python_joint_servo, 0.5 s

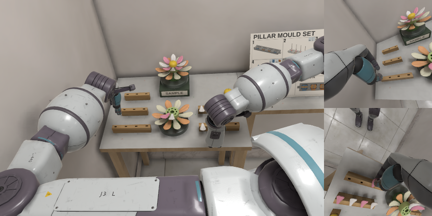R joints 89 13 -100 113 52 -85 -51, 530 118 54, 75 -23 -62, -52 37 -77, 0, tips 21 46 153, 25 66 155, 9 54 89. L joints 108 78 -104 106 -115 47 -141, 683 480 170, 0 0 -100, -100 0 0, 5, tips 21 -40 153, 24 -76 155, 8 -55 93. Torso joints 526. Base. Camera -100 410 928, 68 -10 -72, -25 -96 -11
right.servo_j([1.560, 0.235, -1.752, 1.969, 0.916, -1.488, -0.892])
right.gripper.move(0.000)
right.move_thumb(0.021, 0.046, 0.153)
right.move_index(0.025, 0.066, 0.155)
right.move_middle(0.009, 0.054, 0.089)
left.servo_j([1.891, 1.367, -1.820, 1.850, -2.013, 0.818, -2.465])
left.gripper.move(0.005)
left.move_thumb(0.021, -0.040, 0.153)
left.move_index(0.024, -0.076, 0.155)
left.move_middle(0.008, -0.055, 0.093)
torso.move(0.526)
base.move(0.000, 0.000, 0.000)

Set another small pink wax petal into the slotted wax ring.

right.servo_j([1.593, 0.234, -1.721, 1.988, 0.959, -1.505, -0.922])
right.move_thumb(0.023, 0.056, 0.149)
right.move_index(0.027, 0.054, 0.151)
right.move_middle(0.009, 0.054, 0.082)
left.move_index(0.024, -0.075, 0.155)
left.move_middle(0.008, -0.054, 0.093)
